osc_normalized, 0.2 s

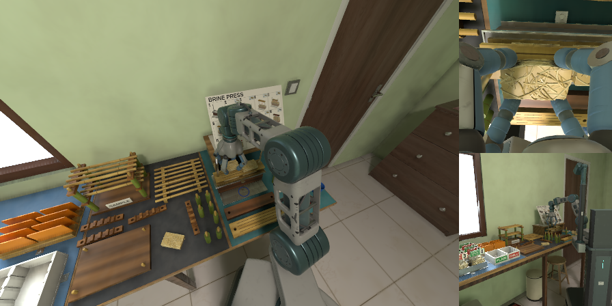R 439 394 162, -1 0 -100, 5 -100 0, 65, tips 0 -42 158, 42 0 158, 0 43 158, -42 0 158. Base. Head 25 45. Camera 14 198 706, 64 30 -71, 42 -91 0

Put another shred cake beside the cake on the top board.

[0.001, -0.002, -0.060, 0.000, 0.000, 0.000, 0.38, 0.000, 0.000, 0.000, 0.000, 0.000, 0.000, 0.000, 0.000, 0.000, 0.000, 0.000, 0.000, 0.000, 0.000, 0.000, 0.000, 0.000]
